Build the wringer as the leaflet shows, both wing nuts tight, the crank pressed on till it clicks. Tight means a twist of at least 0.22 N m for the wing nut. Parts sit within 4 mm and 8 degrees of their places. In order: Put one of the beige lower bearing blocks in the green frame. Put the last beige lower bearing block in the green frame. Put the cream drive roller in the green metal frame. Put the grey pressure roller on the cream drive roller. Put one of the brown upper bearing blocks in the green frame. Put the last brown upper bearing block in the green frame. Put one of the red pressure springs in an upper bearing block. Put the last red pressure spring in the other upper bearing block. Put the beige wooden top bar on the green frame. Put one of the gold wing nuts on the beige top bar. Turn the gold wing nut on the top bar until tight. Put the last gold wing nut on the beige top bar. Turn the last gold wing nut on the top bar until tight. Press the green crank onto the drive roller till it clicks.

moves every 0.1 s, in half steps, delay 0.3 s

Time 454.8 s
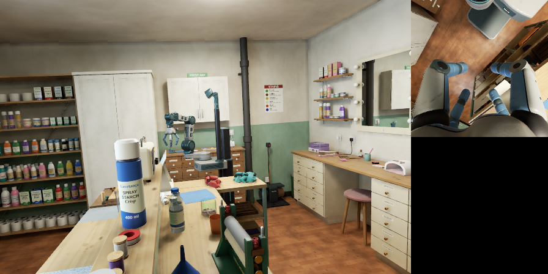C505 R410566818500600500511500401072t500455657i546500657m500545658r455500658e454514874

B503500505
hold
hold
hold
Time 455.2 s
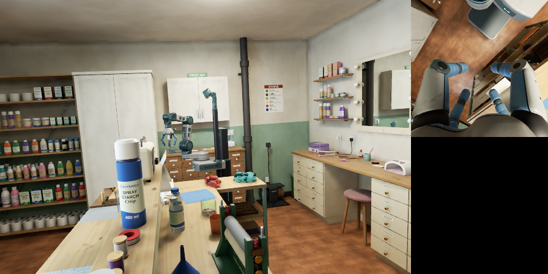C505 R406567815500600500514500401072t500455657i546500657m500545658r455500658e449514871

hold
hold
hold
B504500501
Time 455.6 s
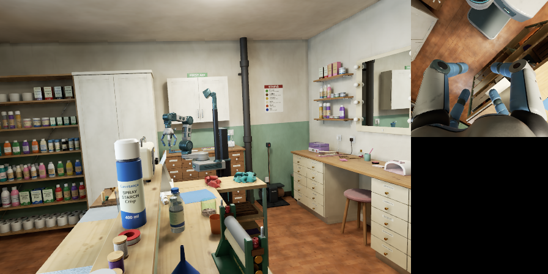C505 R406566814500600500514500401072t500455657i546500657m500545658r455500658e449514871

B513500503
B523500504
B531500505
B539500507
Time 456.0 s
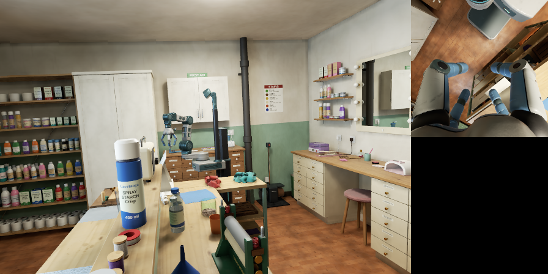C505 R406566814500600500514500401072t500455657i546500657m500545658r455500658e449514871

B548500511
B555500513
B560501515
B564501517
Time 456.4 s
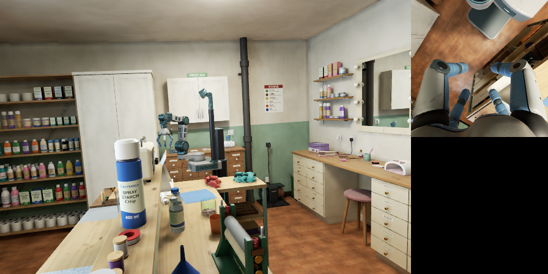C505 R395566808500600500517500401072t500455657i546500657m500545658r455500658e436514866

B567501517
B568501517
B568501519
B567501518
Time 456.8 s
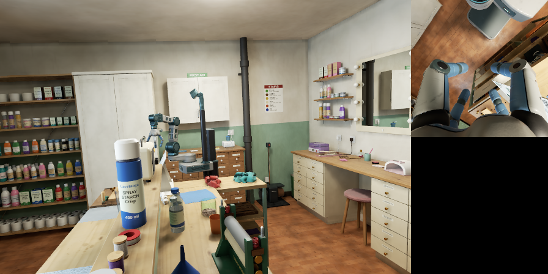C505 R373566797500600500521500402072t500455657i546500657m500545658r455500658e412514856

B564501517
B560501516
B554501514
B548500512
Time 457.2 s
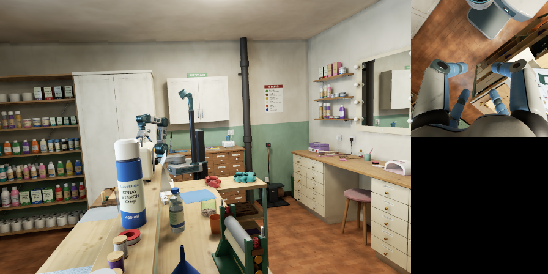C505 R349566781500600500527500404072t500455657i546500657m500545658r455500658e384514843

B540500510
B532500509
B522500507
B513500503
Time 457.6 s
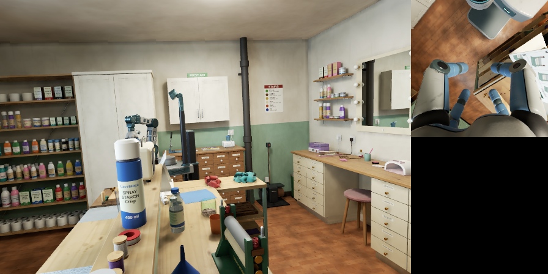C505 R330567768500600500531500405072t500455657i546500657m500545658r455500658e363514831

hold
hold
hold
hold
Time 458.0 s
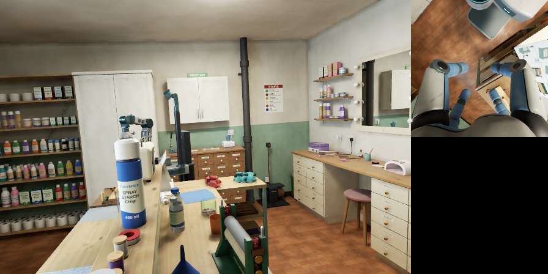C505 R321567762500600500532500405072t500455657i546500657m500545658r455500658e353514826

hold
R497504489500502500500 B500500500
R496508475500504500500
R494512462500508500500
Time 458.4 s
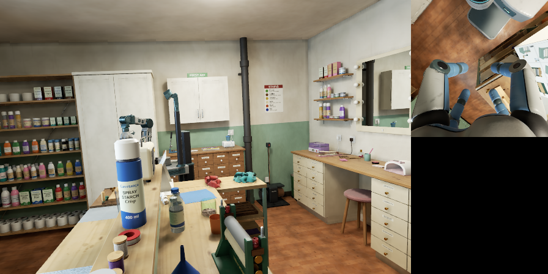C505 R322566762500600500532500405072t500455657i546500657m500545658r455500658e353514826

R492516453500510500500
R491518446500512500500e515498436
R487524424499514502500e518498415
R491532402499518502500e505498405
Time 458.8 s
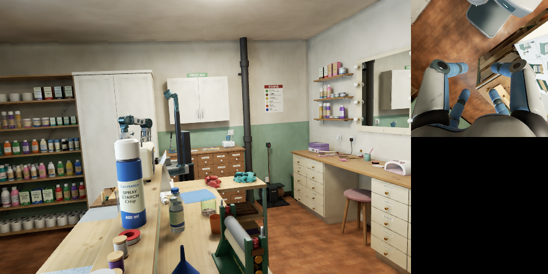C505 R321568758500600500530500404072t500455657i546500657m500545658r455500658e352513822

R491538396499522502500e489500401
R493542394499524502500
R502542393499526504500
R506544394497526503500
